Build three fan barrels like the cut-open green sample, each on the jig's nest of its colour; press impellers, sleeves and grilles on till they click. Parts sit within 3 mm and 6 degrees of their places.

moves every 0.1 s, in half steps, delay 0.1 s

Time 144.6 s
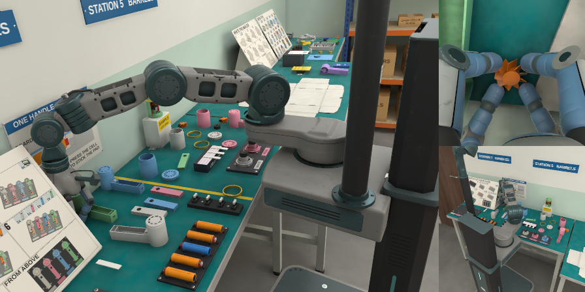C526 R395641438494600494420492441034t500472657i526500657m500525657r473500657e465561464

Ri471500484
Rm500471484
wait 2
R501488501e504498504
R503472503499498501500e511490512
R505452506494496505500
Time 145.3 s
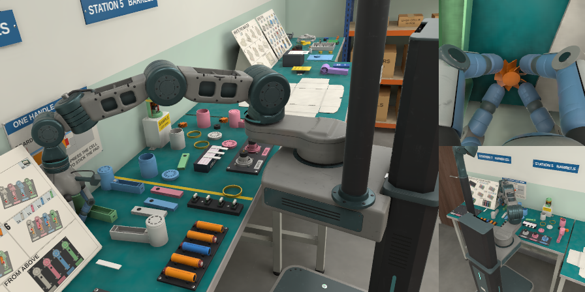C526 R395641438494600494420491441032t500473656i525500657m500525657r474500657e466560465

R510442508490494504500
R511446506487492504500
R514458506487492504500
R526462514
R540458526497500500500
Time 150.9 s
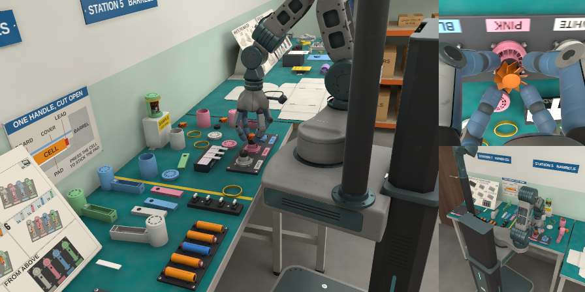C526 R520629528492600496409491459042t500469656i530500657m500530657r469500657e570512509

R477454531501500499500t500490501m500511500
R461452552
R446460568502500496500r497500500
R441470578r498500500
R438484583502500496500e441524545
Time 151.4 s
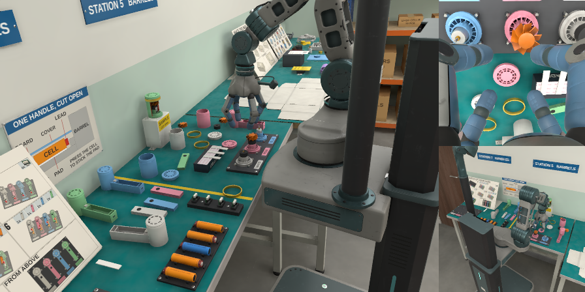C526 R512618538494600497409493459065t500458657i542500657m500542657r459500658e568512512

R438494586
R439502588503500497500
R436506588
R436510588503500497500
R439512588
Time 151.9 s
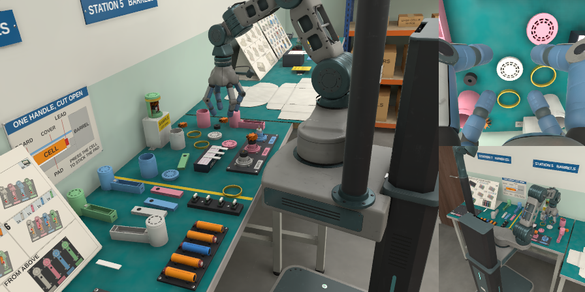C526 R496616561497600497409496458065t500458657i542500657m500542657r458500657e551519525

R439516588504500499500
R441518586504500499500
R442516582504500499500e437556549
R447514575504500499500
R459510559
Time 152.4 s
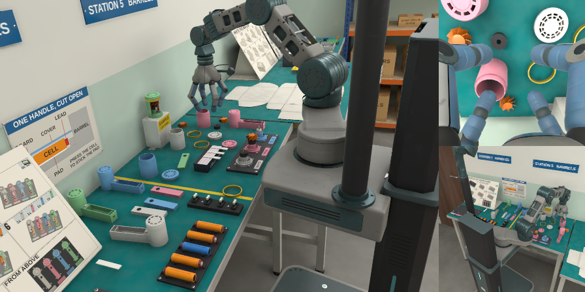C526 R481620584499600498409499458065t500458657i542500657m500542657r458500657e533532540

R470508541
R483504523503500500500
hold
hold
hold
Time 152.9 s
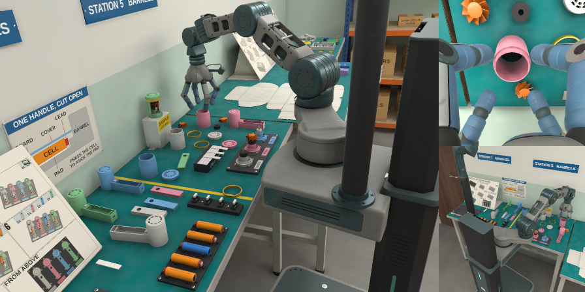C526 R474622594500600499409500458065t500458657i542500657m500542657r458500657e525539546

R500516500
R500532500
R501540499
R500538500
R500532500
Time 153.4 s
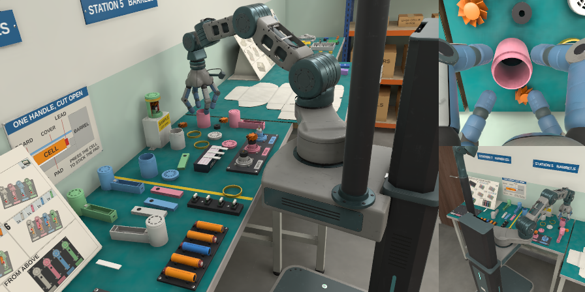C526 R474626593500600500409500458065t500458657i542500657m500542657r458500657e524541546

R500524500t500506500i495500500m500494500r506500500
R500514500t500511500i489500500m500488500r512500500
Rt500505500i496500500m500495500r505500500
Rt500505498i491500498m500491497r509500497
Rt500511496i482500494m500482493r518500493
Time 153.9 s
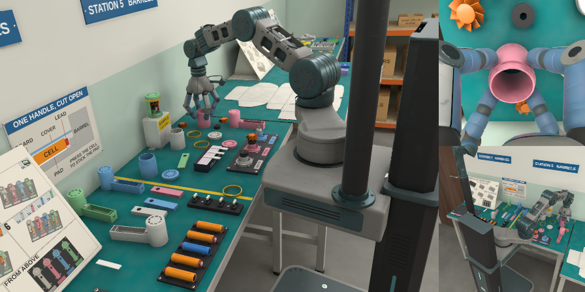C526 R474632594500600500409500458051t500465658i535500657m500535658r465500658e524543547

Rt500519492i472500488m500471487r528500487
Ri472500487m500472487r528500487
R501498499
R503484494
R506466486
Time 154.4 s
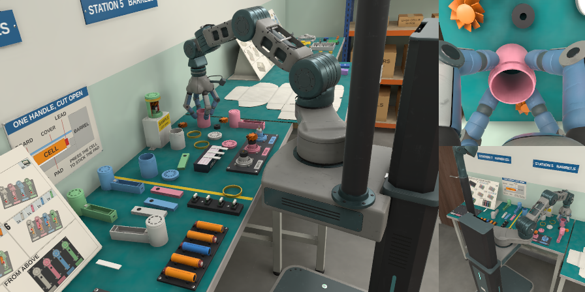C526 R474632593500600500409500458047t500467656i533500656m500533656r467500656e524543547

R519454464
R532452443
R545454427e559448452
R553458419
R558464415
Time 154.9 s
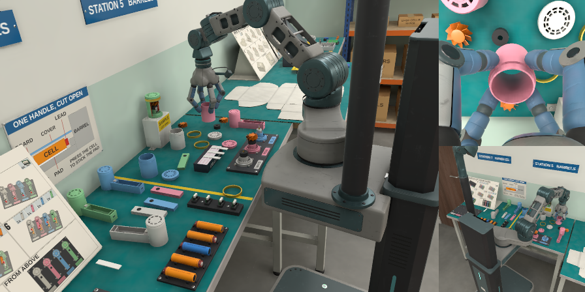C526 R480622583500600501409500458047t500467656i533500656m500533656r467500656e533532539

R559470414
R561476412
R564478412
R564482412
R565486414
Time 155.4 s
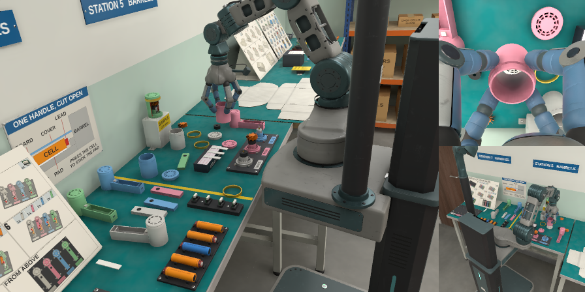C526 R498614558499600501409500458047t500467656i533500656m500533656r467500656e551519523

R565490414
R565492414
R562496417
R557500423
R545506440
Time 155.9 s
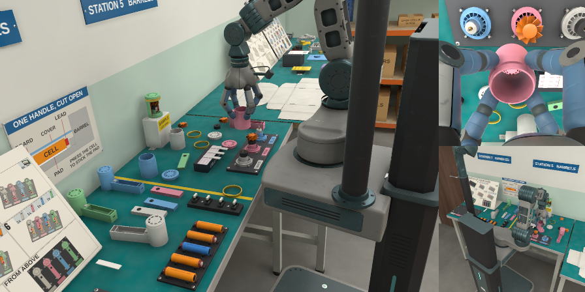C526 R514612536499600501409500458047t500467656i533500656m500533656r467500656e570511509

R530508459
R515506478
hold
R500500500
hold
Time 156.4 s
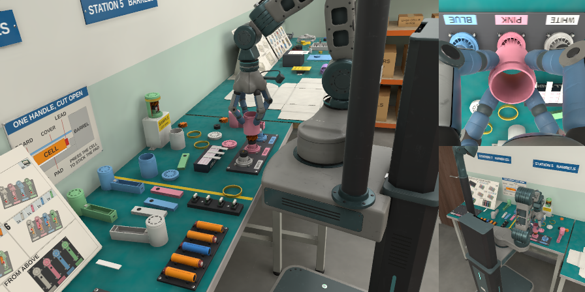C526 R520613528500600500409500458047t500467656i533500656m500533656r467500656e577510505

R500502500
R500518500
R499536501
R499546501
R500548500
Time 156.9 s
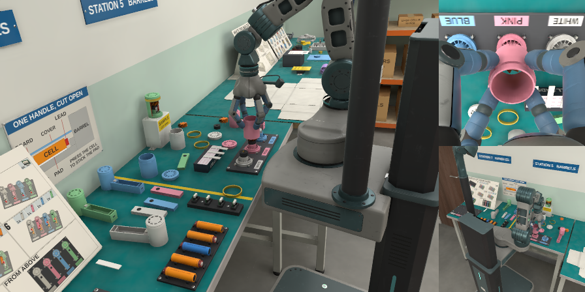C526 R520618528500600500409500458047t500467656i533500656m500533656r467500656e574510506

R501546499e474512507
R501540499
R501532499
R500528500
R500522500
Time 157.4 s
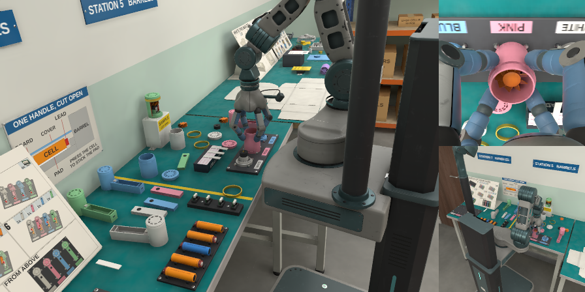C526 R520628528500600500409500458047t500467656i533500656m500533656r467500656e567513509

R500526500
R500524500
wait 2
R500514500t500509497i486500495m500486495r514500495
R501504499t500499500i500500501m500500501r500500501
R501504499t500498500i502500500m500502500r498500500
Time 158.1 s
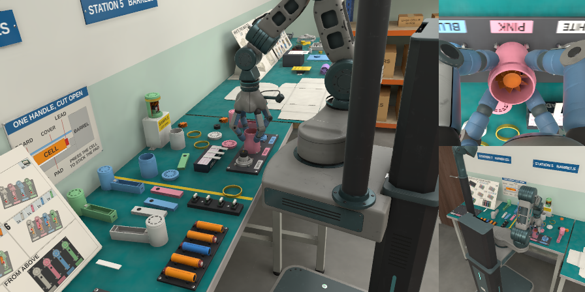C526 R520629528500600500409500458047t500467656i533500656m500533656r467500656e567513509

Rt500496500i504500500m500504500r496500500
R500504500t500496500i504500499m500504499r496500499
R500496500i503500500
R500472503i503500500m500503500r497500500
R498450507500498500500t500497501i503500501m500503501r497500501
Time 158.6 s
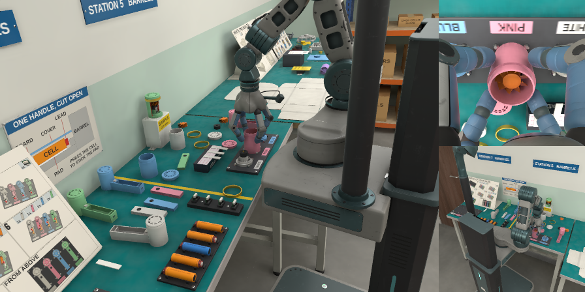C526 R520628528500600500409500458057t500462656i538500656m500538656r462500656e567513509

R487440531500494500500i503500501m500503501r497500501
R470444557500488500500t500503501i497500501m500497501r503500501
R451456577499486499500t500510501i490500501m500490501r510500501
R438470586500484497500t500511501r511500501
R429484589501484499500t500501500i497500500m500497500r503500500
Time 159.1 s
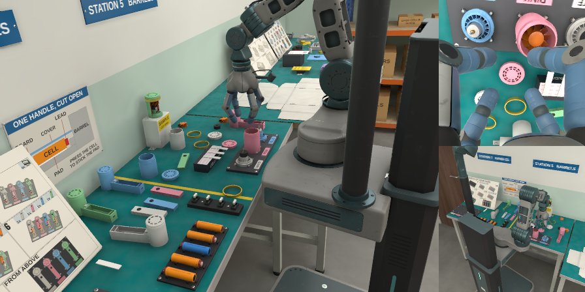C526 R513615541500600499413500451050t500466657i535500657m500535657r465500658e568512511

R424494588501484501500t500508497i487500495m500487495r514500495
R424504588501486501500t500504499i495500499m500495499r505500498e427536556
R425516587501486501500t500512496i485500494m500485494r516500494
R434530587501484501500t500515494i480500491m500480491r521500490
R442542591503484500500t500500501i500500501m500500501r500500501
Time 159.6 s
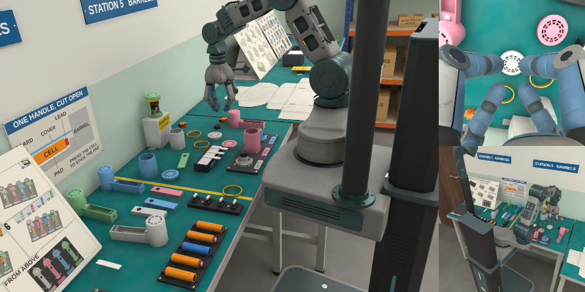C526 R494615564500600499421500439026t500477655i522500654m500522654r479500654e549520525

R460556587503484500500t500492504i511500505m500511505r488500505
R482564578501486501500i515500507m500515507
R500558559501490501500r490500504
R508544539503492503500
R508524517
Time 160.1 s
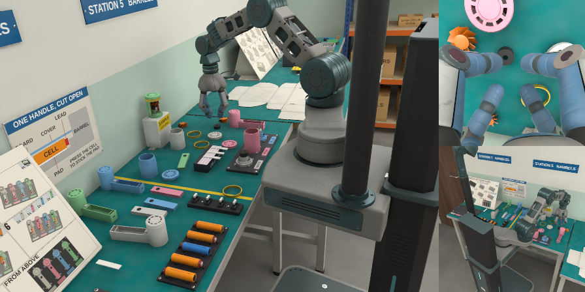C526 R487628583501600499429500430036t500472657i527500657m500527657r473500657e535532540

hold
R500502500
hold
hold
hold
R500518500
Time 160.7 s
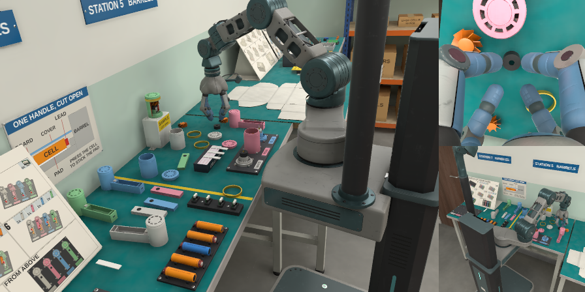C526 R488631585500600500430500429037t500472657i528500657m500528657r472500657e535534541

R500534500
R500542500
R500540500
R501534499e495522507
R500524500t500506500i495500500m500495500r506500500
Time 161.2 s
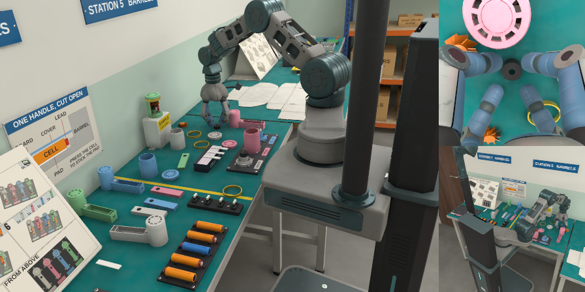C526 R488638585500600500430500429037t500472657i528500657m500528657r472500657e533537543

R500514500t500503499i498500499m500498499r503500499
Rt500508497i488500495m500488495r512500495
Rt500514493i478500489m500477489r523500489
Rt500518491i472500485m500472485r528500485
Ri477500488
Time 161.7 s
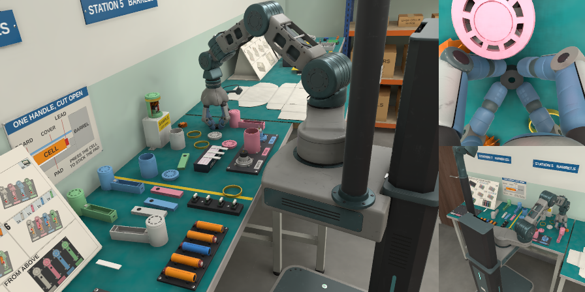C526 R488642585500600500430500429022t500479655i520500654m500520655r480500655e533539543

R500500500t500514493
R500496500m500478488
R500474497500502500500i477500487
R500446494500506500500
R508422479500512500500
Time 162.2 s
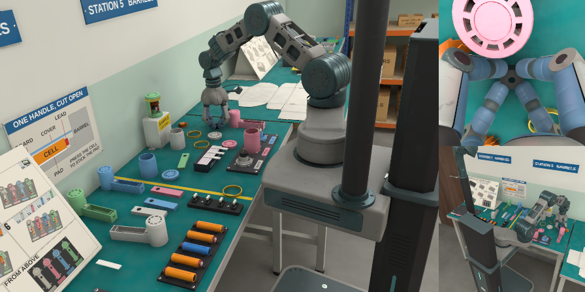C526 R488642585500600500430500429020t500480655i519500655m500519655r481500655e534538543

R519412464499516499500
R538422447499516499500
R557444435499516499500
R574468427499518499500
R581486426499518499500
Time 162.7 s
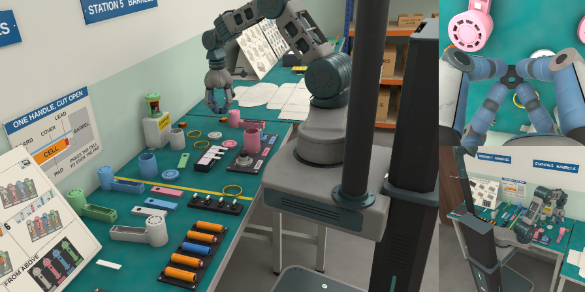C526 R495621574500600500421500439020t500480655i519500655m500519655r481500655e545524532

R586502428499518499500
R587512432499518499500
R586516438499516499500e566482456
R582518444497516500500m500477487e563488462
R566516459497512500500
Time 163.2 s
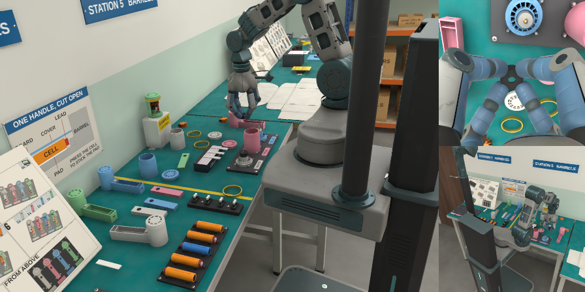C526 R517622556500600501412501452020t500480655i519500655m500519655r481500655e563515519

R545514472499508499500
R522510488499504499500
R507502496
hold
hold
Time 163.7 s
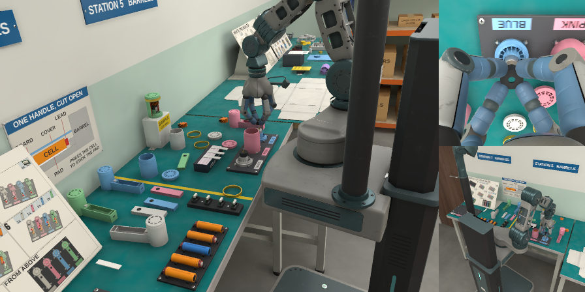C526 R528625549500600500409500458020t500480655i519500655m500519655r481500655e571514514

R500512500
R500522500
R500526500
R500524500
R500522500
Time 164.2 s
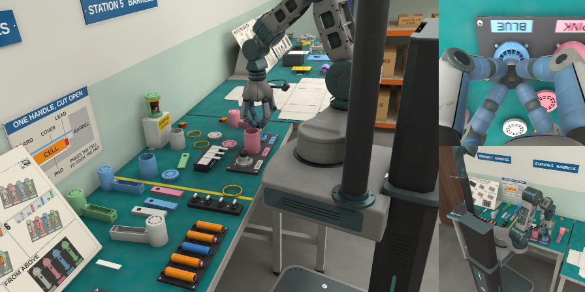C526 R527628549500600500409500458020t500480655i519500655m500519655r481500655e569515516

R499518501
R500516500
R500512500
hold
R500502500
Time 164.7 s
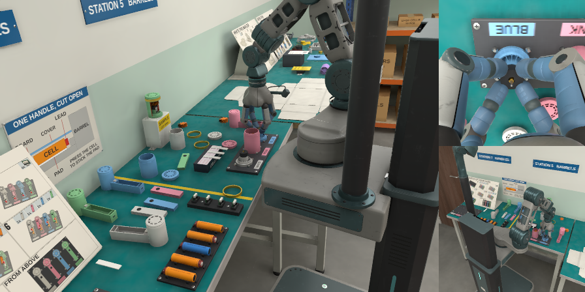C526 R527633549500600500409500458020t500480655i519500655m500519655r481500655e566516518

hold
hold
Rt500510495i482500490m500482490r518500491
R500500500t500503498i494500497m500494497r506500497
Rt500499500i501500500m500501500r499500500
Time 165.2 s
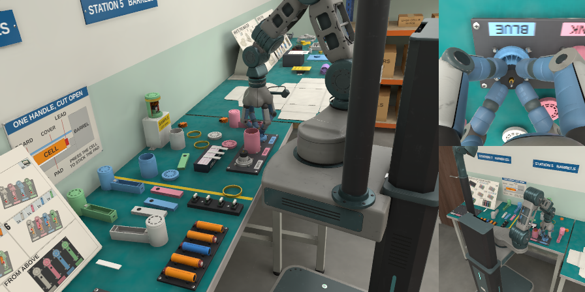C526 R527633549500600500409500458020t500480655i520500655m500519655r480500655e566516518

Rt500497500i503500500m500503500r497500500
Rt500496500i504500500m500504500r496500500
R500496500t500500499i500500499m500500499r500500499
R497480503500502500500t500494501i507500501m500508501r493500501
R491460508500506500500t500492502i509500502m500509502r492500502
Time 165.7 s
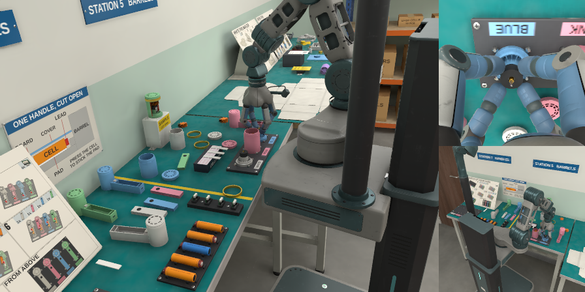C526 R527632549500600500409500458027t500476655i523500655m500523655r477500655e566516518

R472446528500510500500t500491502i510500502m500510502r491500502
R452444549500514500500i507500502r493500502
R440452568500516500500t500497501m500504501
R437462579500518500500t500498501
R436474588500518500500r498500500
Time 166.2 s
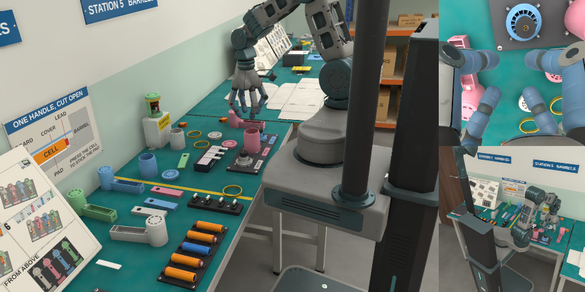C526 R517619561500600500405500469047t500467657i533500657m500533657r467500657e564515520

R439486591501518499500i501500500e442532555
R442494594501518499500m500501500e443544560
R444500596501518501500e443544562
R447510597501518501500e442546564
R450522591503516500500
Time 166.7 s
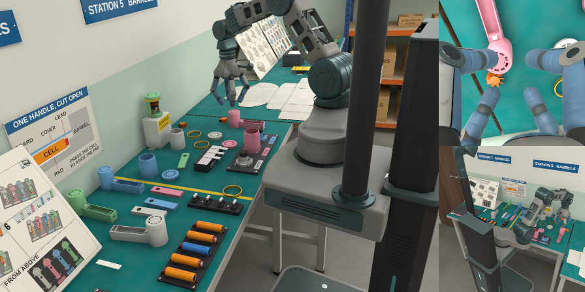C526 R503616583501600499401500484049t500466658i534500657m500534657r465500657e549525535

R461542573503516500500
R473556554501514501500
R484558530501512501500
R494548511503508500500
R499528501504504502500
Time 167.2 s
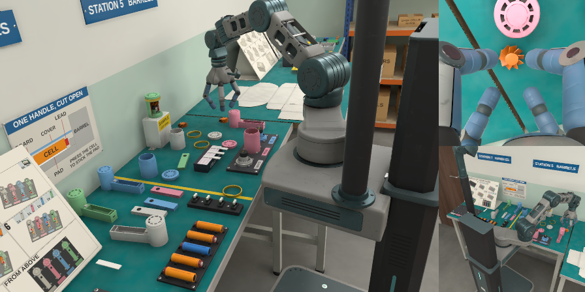C526 R494628600501600499400501498050t500466658i534500657m500534657r465500657e537537548

R501510499
hold
R500500500500500500500
hold
hold
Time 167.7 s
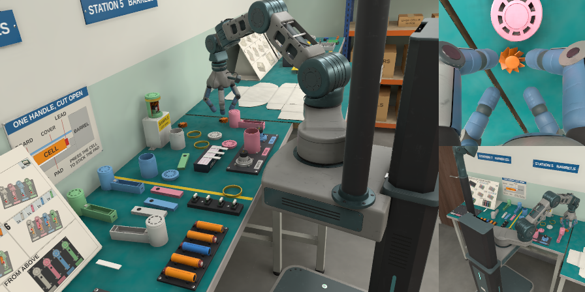C526 R494631600500600500400500499050t500466658i534500657m500534657r465500657e537538549

R501518499
R501534499
R500544500
R500542500
R500534500
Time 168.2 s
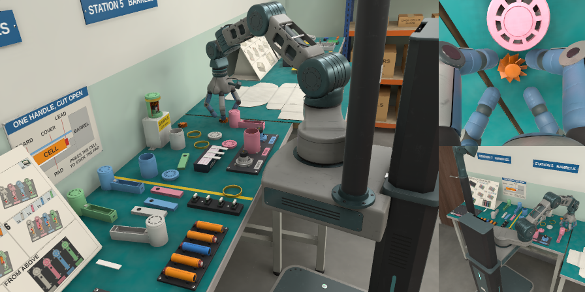C526 R495638600500600500400500499050t500466658i534500657m500534657r465500657e536540550

R500524500t500506500i494500500m500495500r506500500
R500514500t500502499i498500499m500498499r503500499
Rt500508497i488500496m500488496r512500496
Rt500505500i496500500m500496500r504500500
R500502500t500503501i498500501m500498501
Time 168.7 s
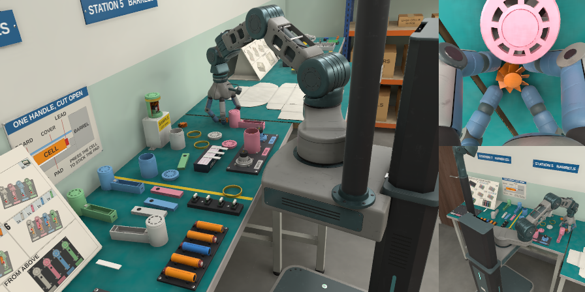C526 R495642600500600500400500499038t500471656i528500656m500528656r472500656e535543551

Rt500499500i499500500m500500501r501500500
Rt500506496i487500494m500487494r513500494
R499498499t500513493i476500488m500476488r524500488
R499474499500498500500t500516492i474500486m500474486r526500486
R496444498500494500500e510482488
